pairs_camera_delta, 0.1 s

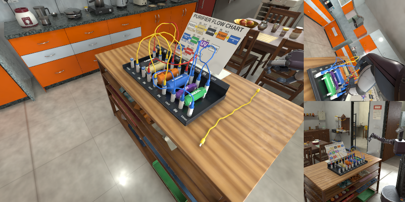R 364 -74 427, -21 26 94, -82 -58 -2, 16, tips 14 19 90, 14 59 91, 5 37 63, -9 34 56, -18 33 50. Base. Head 10 46. Camera 606, 0 -70 -72

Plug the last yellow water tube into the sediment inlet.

position x=-22 y=+0 z=-1 rotation rx=-8.8 ry=-3.5 rz=+1.5 grip=+1 thumb thumb_x=+0 thumb_y=+0 thumb_z=+0 index index_x=+0 index_y=+1 index_z=+0 middle middle_x=+0 middle_y=-1 middle_z=+1 little little_x=+0 little_y=+0 little_z=+0 | base forward=+0 left=+0 turn_left=+0.0
